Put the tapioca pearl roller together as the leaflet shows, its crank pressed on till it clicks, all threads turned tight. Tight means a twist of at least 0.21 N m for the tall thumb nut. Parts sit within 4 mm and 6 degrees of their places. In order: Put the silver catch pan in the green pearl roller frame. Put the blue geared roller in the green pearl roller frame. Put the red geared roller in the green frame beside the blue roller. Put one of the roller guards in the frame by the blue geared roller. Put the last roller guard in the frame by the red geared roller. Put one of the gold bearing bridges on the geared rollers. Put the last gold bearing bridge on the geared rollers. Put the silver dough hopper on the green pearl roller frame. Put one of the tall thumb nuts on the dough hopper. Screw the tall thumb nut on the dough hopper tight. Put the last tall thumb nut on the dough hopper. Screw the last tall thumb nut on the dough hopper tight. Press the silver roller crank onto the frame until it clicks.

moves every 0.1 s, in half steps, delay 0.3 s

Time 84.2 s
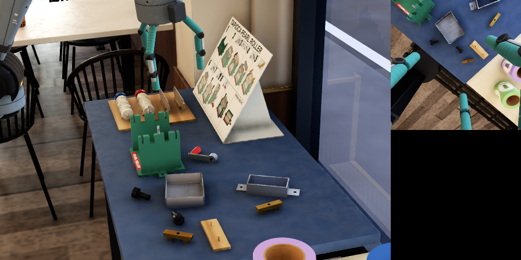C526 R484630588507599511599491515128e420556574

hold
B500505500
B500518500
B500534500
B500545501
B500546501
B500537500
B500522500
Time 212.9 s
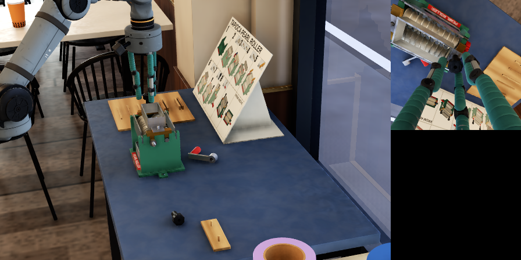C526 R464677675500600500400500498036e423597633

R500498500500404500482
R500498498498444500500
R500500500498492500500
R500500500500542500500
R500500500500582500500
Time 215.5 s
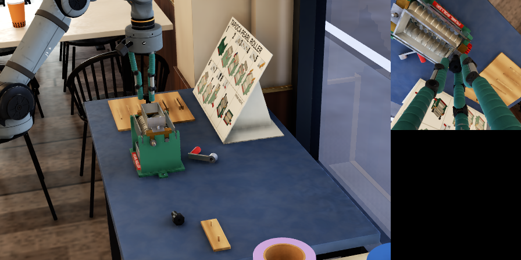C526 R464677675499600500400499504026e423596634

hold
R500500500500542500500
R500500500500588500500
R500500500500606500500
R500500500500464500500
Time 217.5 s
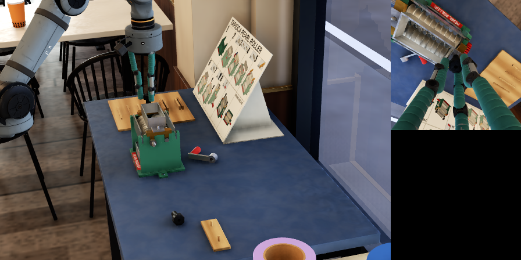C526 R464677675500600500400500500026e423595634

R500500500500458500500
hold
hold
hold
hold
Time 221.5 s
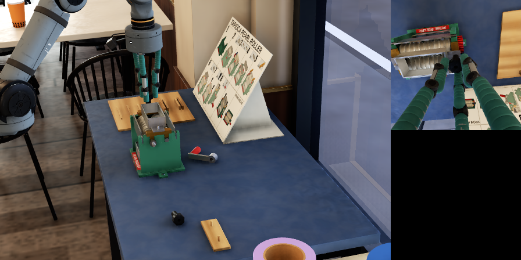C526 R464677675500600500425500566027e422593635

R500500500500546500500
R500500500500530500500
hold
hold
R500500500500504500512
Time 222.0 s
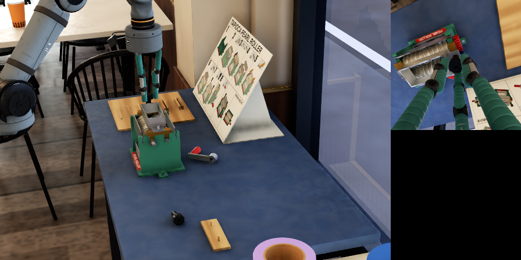C526 R464677675500600500445500584026e422593635

hold
hold
hold
R500498500500502500500
R500492500
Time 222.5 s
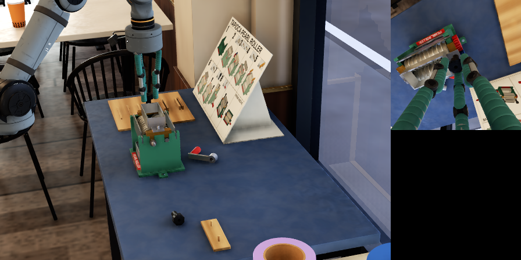C526 R464677675500600500449500586031e422593635

R501482496
R505470485504502501500
R508462467508502501508
R514466435514502502500
R518476410518502503500
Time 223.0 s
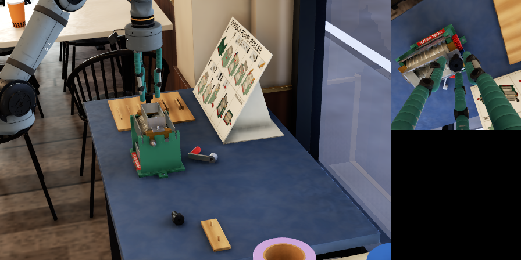C526 R464675674500600500450500587038e422592635

R522494390518504503500
R523508382518504503500
R525516381515504505500
R525520381515504505500
R525526381516504503500
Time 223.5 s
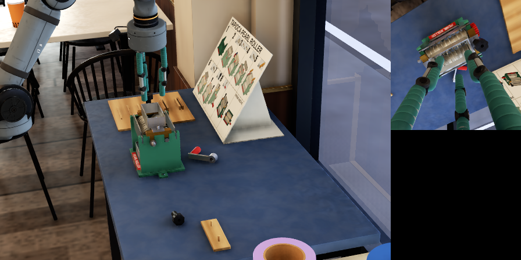C526 R468668655498599513453488587046e420586615

R523528380516504503500
R523530380514502502500
R523534382513502504500
R522538386515504505500
R524542388516504503500
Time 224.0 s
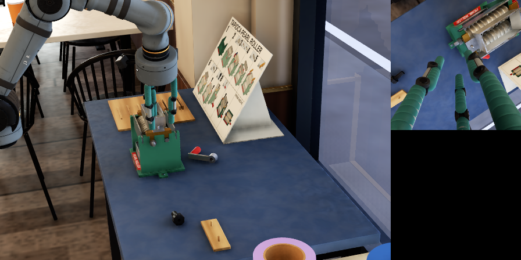C526 R475674622496596529456473586046e422586591

R524550388514504502500
R520556396514504502500
R518564410514502502500
R515568427514502502500
R511566451512504502500
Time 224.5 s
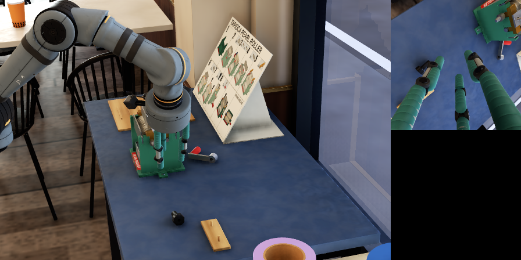C526 R481685591494590542459459582046e432597569

R508558469508504501500
R504540487
R503524496500500498500
hold
R500502498
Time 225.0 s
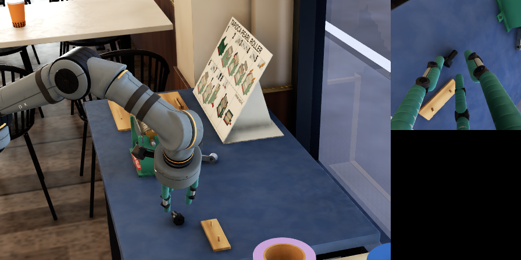C526 R485703573492584554463447576046e441617553

hold
hold
R499508506500502500500
R498518510502506502500
R500528514e500516498
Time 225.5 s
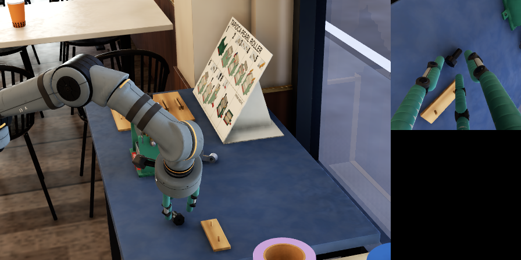C526 R485706572493584554462447576046e441619552

R499532516502504500500
R498526514
R498520510500500500500
R499512506
R500506502500500500482
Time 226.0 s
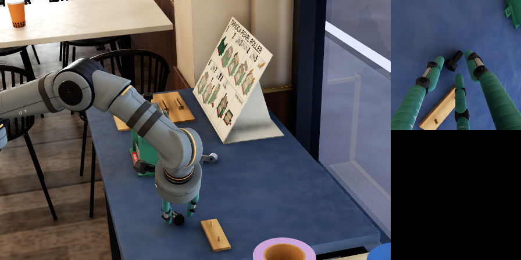C526 R485711575493583555465446577046e442621552

R500502500
R502502500
hold
hold
hold
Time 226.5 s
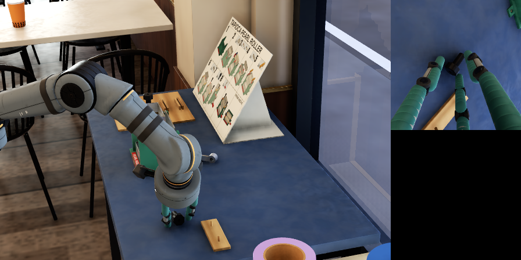C526 R484714576493583556466446577042e442623552

R500492500
R500482502496498499500
R500466502488494498505
R497450506481488495500
R496438513467480492500
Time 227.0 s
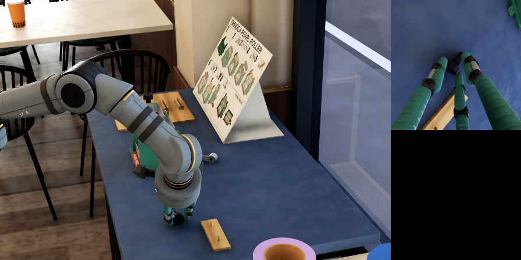C526 R485714576493583556466446577033e442622552

R492432521455474488500
R490434533450468485500
R488438543448464483500
R487442552449460479500
R485446562454456474500
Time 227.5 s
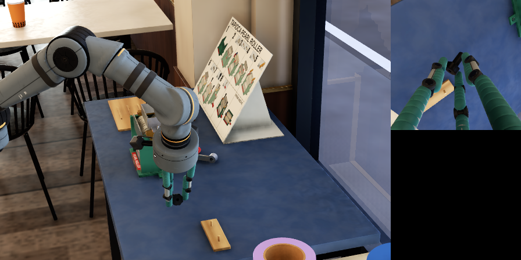C526 R484700579494594533451469582033e436604565

R482450570459454470500
R480454576461452467500
R481456584468450464500
R480458592476448461500
R477464597484446463500
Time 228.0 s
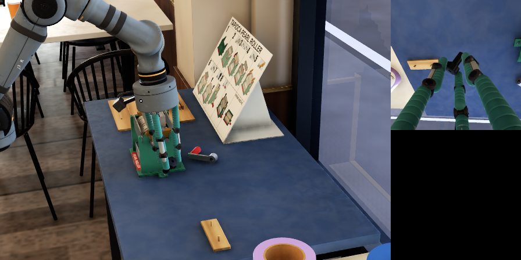C526 R479685594514598489422518560033e418585589

R474470599490446464500
R474478599498446467500
R475486597503448472500
R478500579507454481500
R481512562508462489500
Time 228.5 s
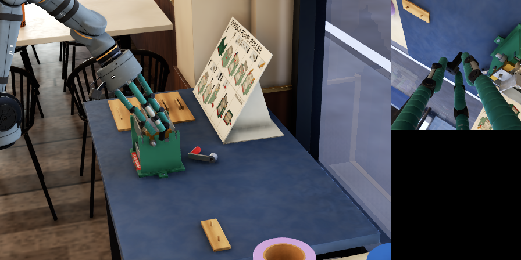C526 R474674619557581486419558510033e398578597

R487516536507474495500
R495514517504486499500
R499508506
hold
hold
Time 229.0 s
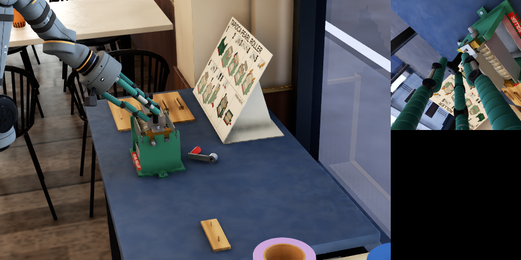C526 R469674639570569515432572484033e394578597

hold
hold
hold
R502500498
hold
hold
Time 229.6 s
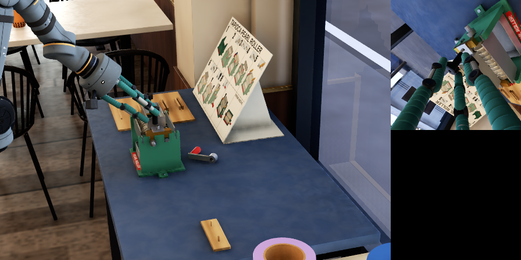C526 R469675640570569517433572483033e394579597

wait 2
R504500501
R506500501498500498500
R506502499
R504504501
R502506500500502498500
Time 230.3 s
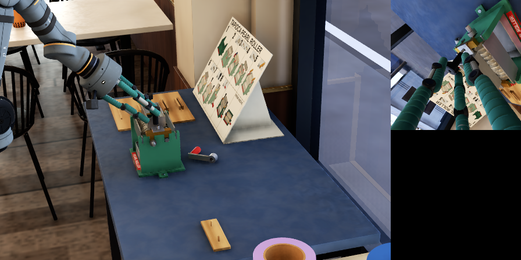C526 R469675640570569517433572483033e395579597

R502508500
R500510500
R500510500
R500510498
R500506500
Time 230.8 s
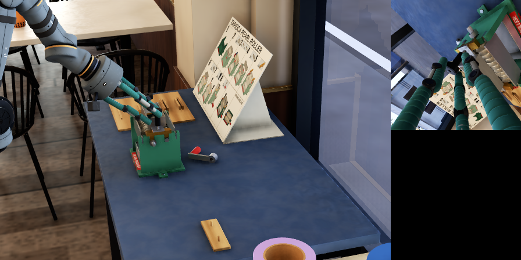C526 R470676640571568516434573484033e396580599

R500500500
hold
hold
hold
hold
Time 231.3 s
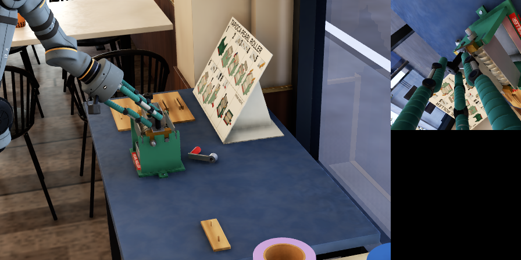C526 R470678640572568516434573483033e397581600

hold
R500500498500500500510
R500500498500500500509
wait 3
R496496499
R492492499
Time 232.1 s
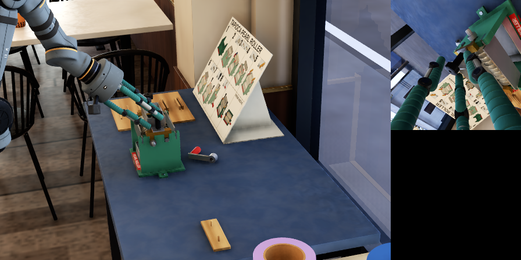C526 R470678639572568516434573483042e397581599

R488480498497498504500
R484468497492494509503
R491466496489492514500
R498472500487490516500
R504474503487490518500
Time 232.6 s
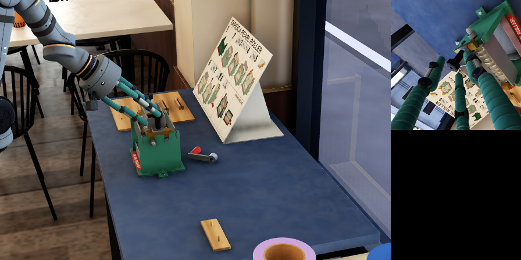C526 R468675639570570516433572482042e395579597

R506474503487490518500
R509480504486486520500
R512486502484484524500
R514490500483484525500
R514494502483480529500
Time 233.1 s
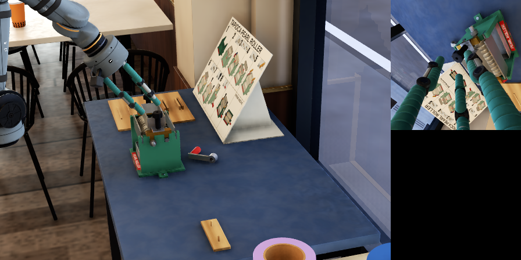C526 R468667639556582513424556467045e392576593

R518500503479474537500
R520506503480470543500
R518514503482470542500
R512518502488476532500
R504516499492484521500
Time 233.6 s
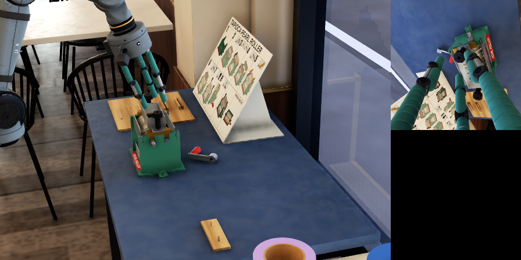C526 R471665639525597506420524444045e404579601

R503510496494490511500
hold
hold
hold
R498508500
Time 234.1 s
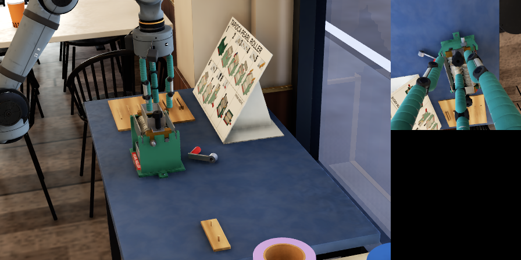C526 R473669640501600500428501430045e422587611

R496516501500500502495
R496524501
R496530501500500502491
R496528499
R498518500
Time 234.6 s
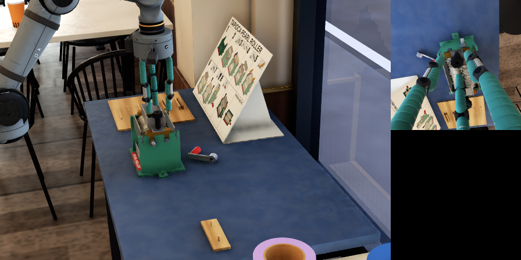C526 R473671640500600500428500431043e422588612

R500508500
R500502500
hold
R500500500500500500481
hold
